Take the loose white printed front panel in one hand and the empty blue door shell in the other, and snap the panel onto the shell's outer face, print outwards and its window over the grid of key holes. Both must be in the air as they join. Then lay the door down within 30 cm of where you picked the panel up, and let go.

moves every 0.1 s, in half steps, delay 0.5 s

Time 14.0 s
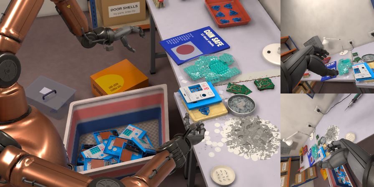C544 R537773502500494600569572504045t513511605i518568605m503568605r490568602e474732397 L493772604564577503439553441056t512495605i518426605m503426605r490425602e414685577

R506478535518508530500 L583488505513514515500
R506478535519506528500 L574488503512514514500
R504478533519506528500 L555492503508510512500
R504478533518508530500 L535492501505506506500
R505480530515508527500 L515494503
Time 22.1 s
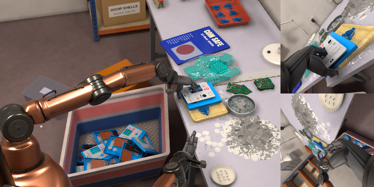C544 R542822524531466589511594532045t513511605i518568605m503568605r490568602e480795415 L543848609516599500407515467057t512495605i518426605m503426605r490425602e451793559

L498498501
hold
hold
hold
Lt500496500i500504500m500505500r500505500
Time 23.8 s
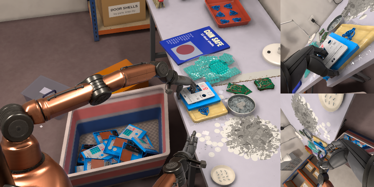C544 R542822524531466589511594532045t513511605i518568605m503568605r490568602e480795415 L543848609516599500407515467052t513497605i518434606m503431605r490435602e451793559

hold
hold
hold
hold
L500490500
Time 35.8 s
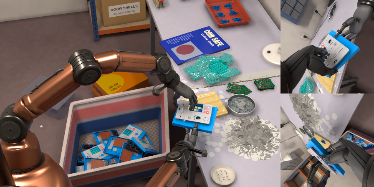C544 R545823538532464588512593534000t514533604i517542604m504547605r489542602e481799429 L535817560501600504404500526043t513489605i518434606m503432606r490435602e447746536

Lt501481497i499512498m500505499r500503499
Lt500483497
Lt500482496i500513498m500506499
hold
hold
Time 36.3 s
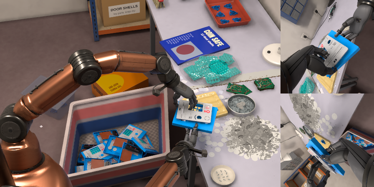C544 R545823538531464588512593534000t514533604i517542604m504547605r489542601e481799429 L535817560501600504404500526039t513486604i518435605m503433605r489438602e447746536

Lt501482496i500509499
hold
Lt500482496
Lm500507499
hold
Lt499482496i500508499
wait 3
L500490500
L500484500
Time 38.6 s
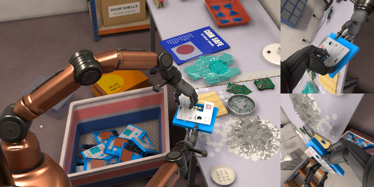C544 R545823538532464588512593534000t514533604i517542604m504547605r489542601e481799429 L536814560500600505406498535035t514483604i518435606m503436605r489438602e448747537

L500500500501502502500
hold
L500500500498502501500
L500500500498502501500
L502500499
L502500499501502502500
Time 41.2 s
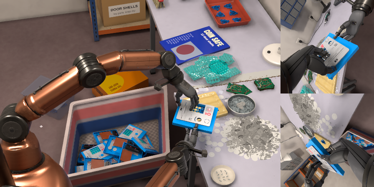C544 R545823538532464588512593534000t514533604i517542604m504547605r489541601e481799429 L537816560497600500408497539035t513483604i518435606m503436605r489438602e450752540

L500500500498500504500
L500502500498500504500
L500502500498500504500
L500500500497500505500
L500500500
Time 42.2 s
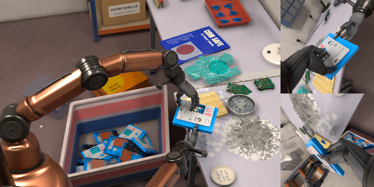C544 R545823538532464588512593534000t514533604i517542604m504547605r489541601e481799429 L537817560492600497408494539035t513483604i518435606m503436605r489438602e452756541

Lt498518504i500495500m500495501r500493501
Lt498528504i500483500m500485501r500484501
Lt498528502i500481499r500486501
Lt499519499i500489499r500491500
Lt500506500i500499500
Lt500499500i500503500
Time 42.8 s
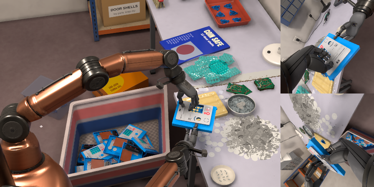C544 R544823538531464588512593534000t514533604i517542604m504547605r489541601e481799429 L537817560491600495408494538017t515469601i518440605m503440604r489441601e452757541

hold
hold
hold
hold
L499488498
L500478497
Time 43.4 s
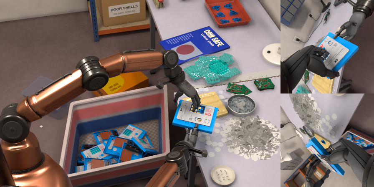C544 R545823538532464588513593534000t514533604i517542604m504547605r489542601e481799429 L537817561491600496408494538060t512498605i518424605m503425605r489425602e452757541

L501476492503500500500
L501482486506496500500
L503490479508494501500
L505494472511494501500
L505498469513492502500e504482455
L504500471513492502500e504486455
L503502476510494502500
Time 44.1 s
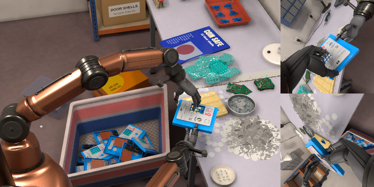C544 R545823538532464588512593534000t514533604i517542604m504547605r489542601e481799429 L537814560491600496408493538059t512496604i518425605m503425605r489425602e452756540

L501506483507496502500
L501510492
L500514497502498499500
R500500500504500499500 L498512501
L499508498
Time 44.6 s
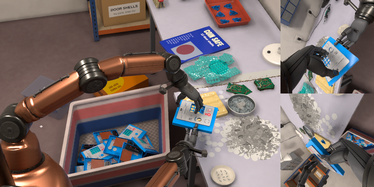C544 R545823538532464588512593534000t514533604i517542604m504547605r489542601e481799429 L538813553489599506406488531059t512496604i518425605m503425605r489425602e452750531

R502500499506500498500 L500508500
R500498500506500498500 L498508501
R500498500507502499500 L498510501
R500496500509502498500 L497512500
R501496502509500498500 L496514501
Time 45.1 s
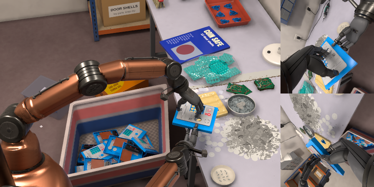C544 R545823538532462587513593535000t514533604i517542604m504547605r489542601e480801429 L538816551489599509405487528059t512496604i518425605m503425605r489425602e452750528

R501494502506500498500 L496514501
L496514501
R498492501504500499500 L496512501i500501501
hold
hold
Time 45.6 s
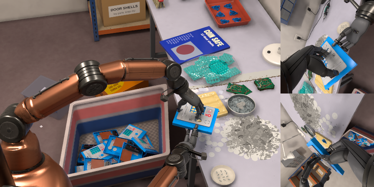C544 R545824538532458585514591540000t514533604i517543605m504548605r489542602e480806428 L539817551490599508405488528058t512496604i518425605m503425605r489425602e452750528

R500490503500500500500 L496502501t500498500r500501500
R498490501496500501500 L496490501t501494500i500503500m500502500
R498492501494500502500 L496482501t501488500i500507500m500504500
R500498500493500504500 L497478503498500501500t500501500i500501500m500501500
R499502498494500502500 L493482511496500495500
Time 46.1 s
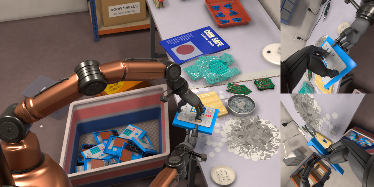C544 R545824538531456584515590541000t513534604i517543605m505549605r489543602e479808428 L539817551491599508405489528059t512496604i518425605m503425605r489425602e452750528

R499502498496500501500 L491490521494502490500
R499500498 L490498525493502485500
L488500526491500484500
L490500525491500484500
L491500526493500485500
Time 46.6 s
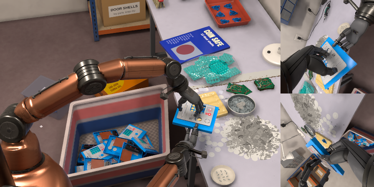C544 R545823538532461586513592537000t513533604i517543605m504547605r489542602e480802429 L538814551490599508405488528048t513489605i517430606m503428605r489426602e452749528

L491502523494500487500
L492500515495500491500
L495498507498500494500
hold
hold
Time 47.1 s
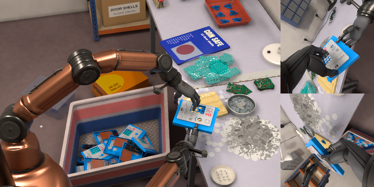C544 R545823538532463587513593535000t513533604i517543605m504547605r489542602e481800429 L536813556501600502404501529055t512495604i518427606m503427605r489426602e446744536

L500510503500502500500
L500520503500502497500
L500520500500502497500
L500514500
L500514500
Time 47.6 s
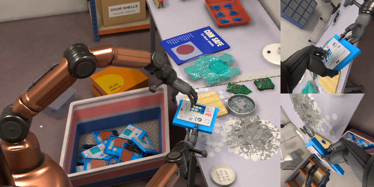C544 R545823538532463587513593535000t513533604i517543605m504547605r489542602e481800429 L535813560511599498405511529056t512495604i518427606m503427605r489426602e443743541

L500512500
L500512500e503504497
L497510500e506504498
L499506498
hold
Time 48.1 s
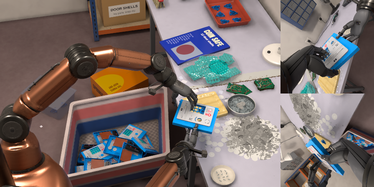C544 R545823538532463587513593535000t513533604i517543605m504547605r489542602e481800429 L535817561512599498406512531056t512495604i518427606m503427605r489426602e444744543

hold
hold
Lt500495500i500504500m500505500r500504500
hold
Lt500495500i500504500m500505500r500505500
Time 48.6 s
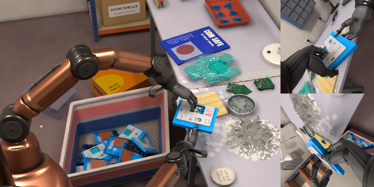C544 R545823538532463587513593535000t513533604i517543605m504547605r489542602e481800429 L535820561512599498406512531056t512495604i518426606m503426605r489426602e445746543

Lt500499500i500499500m500501500r500505500
Lt501491500i500504500m500502500
Lt501482498i500509499m500504499r500502500
Lt501477496i500512499m500506499r500503499
hold
Lt501478496i500513499m500508499
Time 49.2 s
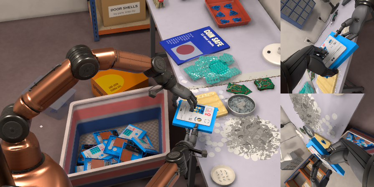C544 R545823538532463587513593535000t514533604i517543605m504547605r489542601e481800429 L535820561512599498406512531050t512492604i518429606m503429605r489430603e445746543

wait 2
Rt502517493i500491496m500494498r500498499
Rt501500500i500499500m500499500r500499500
Rt500498500i500502500m500502500r500502500
Rt499497500i500504500m500505500r500504500
Rt499491500i500514501m500511500r499515501
Rt499478500i499526500m500522500r498529500
Rt499482500i499521500m499516500r501519500
Ri500511500r502511499
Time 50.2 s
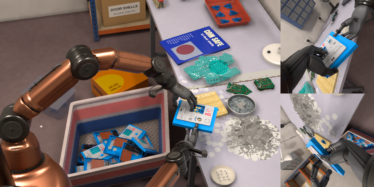C544 R545823538532463587513593535001t514532604i518543605m504547605r489542601e481800429 L535820561512599498406512531047t513490605i518430606m503430605r489430602e445746543

Rr502503500
hold
hold
hold
hold
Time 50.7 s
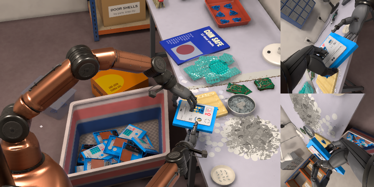C544 R545823538532463587513593535043t513512605i517568605m504568605r488567602e481800429 L535820561512599498405512531047t513490605i518430606m503430605r489430602e445746543

hold
R495500488
R491500474
R486500456
R482500445 L498498501
R472494440 L499500508499498498500
R461488436 L501502517499494498500
R450482429 L503508529499488498500
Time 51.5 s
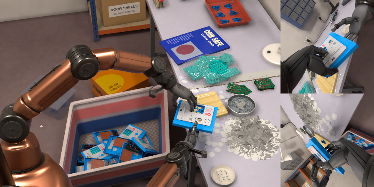C544 R544823537532463587513593535047t512510604i518569606m503569605r490569602e480800428 L535820561512599498406512531047t513490605i518430606m503430605r489430602e445746543

R441478422 L505510543499482498500
R441476424500498500500 L507514560499476498500
R447478435 L509518572497472497500
R464484455 L512520579497470497500
R478488471 L512522582496468498500
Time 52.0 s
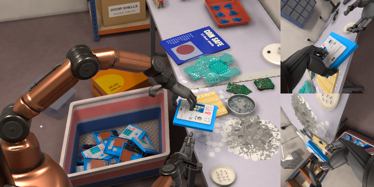C544 R539823524532463587513593535047t512510604i518569606m503569605r490569602e479797410 L535820562512599498405512529047t513490605i518430606m503430605r489430602e445746544

R488494486 L510524586496466498500
L510522583497468497500t499478496i499512499
L512524579497470497500
L511528572497472497500
L510536555499480498500
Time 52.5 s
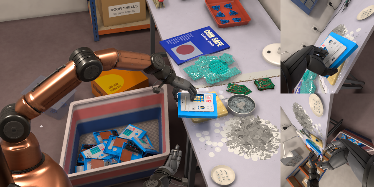C544 R525817503532463587512593535047t512510604i518569606m503569605r490569602e471789389 L537825580514599499401514506047t513490605i518430606m503430605r489430602e447753548

L510542536500488497500
L509546523502494499500
L509546513500498500500
L506538508
L503526503
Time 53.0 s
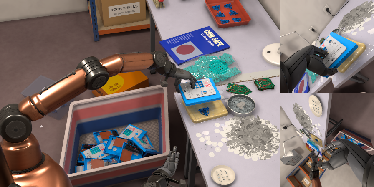C544 R523816502532463587512593535047t512510604i518569606m503569605r490569602e469789387 L540832602516599499404515476047t512490605i517430606m503430605r489430602e451769554

L501516502
L500512500
hold
hold
hold
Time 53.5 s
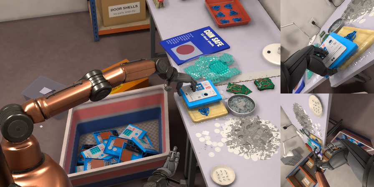C544 R523816502532463587512593535047t512510604i518569606m503569605r490569602e469789388 L542844609516599500406515470047t512490605i517430606m503430605r489430602e451788558

Lt500483497i500509499m501506499r501502500
L497500500t500494500i500503500m500502500r500501500
Lt500501500i500499500m500499500r500499500
L496500498t500503500i500497500m500497500r500497500
Lt500504500i500495500m500495500r500495500
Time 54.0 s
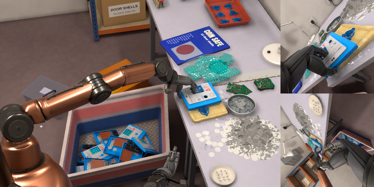C544 R523816502532463587512593535047t512510604i518569606m503569605r490569602e469789388 L542847609516599500406515470047t512490605i517430606m503430605r489430602e451792559

L497498500
Lt500504500i500499500m500499500r500498500
Lt500502500i500501500
L500492500
L500484500
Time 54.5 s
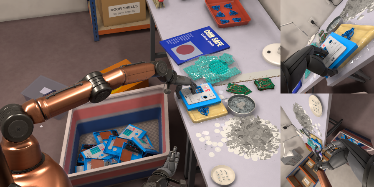C544 R523816502532463587512593535047t512510604i518569606m503569605r490569602e469789388 L542848609516599500406515470053t512493605i517427606m503428605r489428602e451789558

L497480500
L497476500
L497466500500500497500
L494456500502500496500
L483446499504498489500e489412491
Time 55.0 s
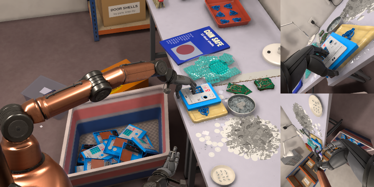C544 R523816502532463587512593535047t512510604i518569606m503569605r490569602e469789388 L542846609516599500406516470058t512496605i517426606m503426605r489425602e451788558

L469444495504496483500e472390498
L469454492504496483500
L478470493504498489500
L482478494503500492500
L482478494504500489500
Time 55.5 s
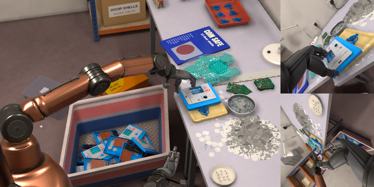C544 R523816502532463587512593535047t512510604i518569606m503569605r490569602e469789388 L541837609519598501406519470058t512496605i517426606m503426605r489425602e451779557

R500498500 L482478497504498489500e455476536
L483476496502498490500e466478521
L482474489503500492500e479468500
L475466490507500486500e495454470
L472458492507498481500e499448456
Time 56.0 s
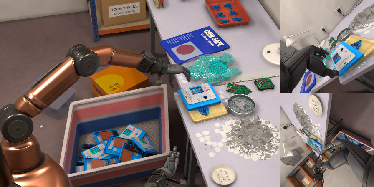C544 R523816502532463587512593535047t512510604i518569606m503569605r490569602e469789387 L535827606531595506410532469058t512496605i517426606m503426605r489425602e442758561

L475462495505496485500
L482474497502498490500
L492488499502500496500
hold
L499500498500500500500
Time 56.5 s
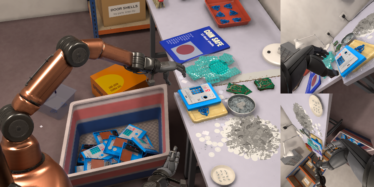C544 R523816502532463587512593535047t512510604i518569606m503569605r490569602e469789388 L530821604540591509414541470058t512496605i517426606m503426605r489425602e434749563

hold
hold
hold
hold
hold
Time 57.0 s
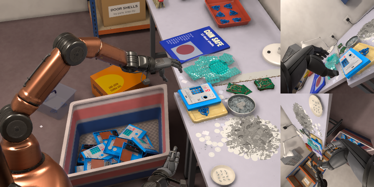C544 R523816502532463587512593535047t512510604i518569606m503569605r490569602e469789388 L527815603547587512418548470058t512496605i517426606m503426605r489425602e433743558

hold
hold
hold
hold
hold
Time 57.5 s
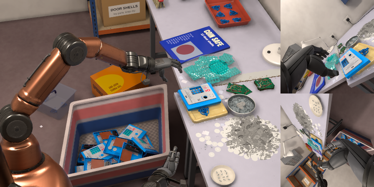C544 R523816502532463587512593535047t512510604i518569606m503569605r490569602e469789388 L526815603547587512418548470058t512496605i517426606m503426605r489425602e433743558

hold
hold
hold
hold
hold
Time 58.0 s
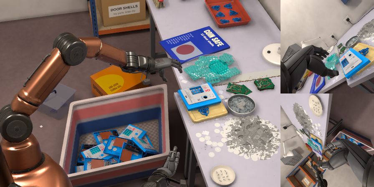C544 R523816502532463587512593535047t512510604i518569606m503569605r490569602e469789388 L526815603547587512418548470058t512496605i517426606m503426605r489425602e433743558

done
